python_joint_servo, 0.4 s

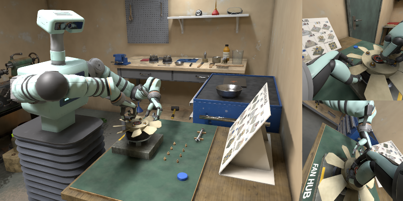R joints 102 53 -89 127 78 -56 71, 395 0 140, 0 0 -100, 60 80 0, 0, tips 14 30 90, 15 48 92, 6 37 53. L joints 38 42 -23 114 92 -78 62, 463 74 120, -26 -59 -76, -92 40 0, 19, tips 13 -17 104, 12 -61 105, 5 -36 63. Torso joints 246. Base. Camera 885 -912 583, -37 87 -32, 93 37 -4
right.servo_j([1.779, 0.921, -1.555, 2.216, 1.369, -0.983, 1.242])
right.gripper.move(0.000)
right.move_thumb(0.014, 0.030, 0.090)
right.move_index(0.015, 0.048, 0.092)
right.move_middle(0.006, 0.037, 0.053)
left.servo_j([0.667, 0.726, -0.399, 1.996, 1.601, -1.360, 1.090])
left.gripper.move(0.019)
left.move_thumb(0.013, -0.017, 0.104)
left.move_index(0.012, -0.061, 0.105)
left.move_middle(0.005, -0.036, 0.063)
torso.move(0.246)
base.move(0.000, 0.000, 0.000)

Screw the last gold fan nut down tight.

right.servo_j([1.960, 0.706, -1.655, 2.247, 1.492, -1.569, 2.402])
right.move_thumb(0.015, 0.035, 0.088)
right.move_index(0.016, 0.042, 0.089)
left.servo_j([0.668, 0.728, -0.399, 1.996, 1.604, -1.361, 1.090])
left.gripper.move(0.004)
left.move_thumb(0.012, -0.020, 0.104)
left.move_index(0.013, -0.058, 0.105)
